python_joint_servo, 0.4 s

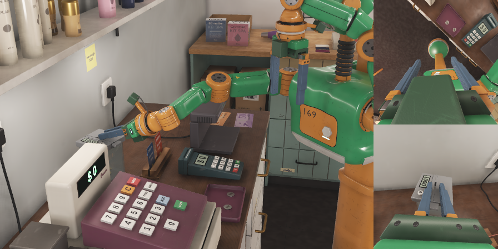R joints 93 26 -110 48 -146 73 96, 587 -391 144, 50 -78 -37, -84 -55 1, 18. L joints 162 -1 -125 58 -15 111 -132, 277 28 331, 0 0 -100, 0 -100 0, 80. Torso joints 767. Camera 1032 835 728, -47 -79 -40, -86 52 -2
right.servo_j([1.620, 0.457, -1.920, 0.837, -2.545, 1.281, 1.681])
right.gripper.move(0.018)
left.servo_j([2.829, -0.013, -2.178, 1.004, -0.266, 1.932, -2.296])
left.gripper.move(0.080)
torso.move(0.767)

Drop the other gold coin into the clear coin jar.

right.servo_j([1.708, 0.484, -1.891, 0.936, -2.497, 1.374, 1.618])
right.gripper.move(0.030)
left.servo_j([2.830, -0.011, -2.178, 1.007, -0.266, 1.931, -2.295])
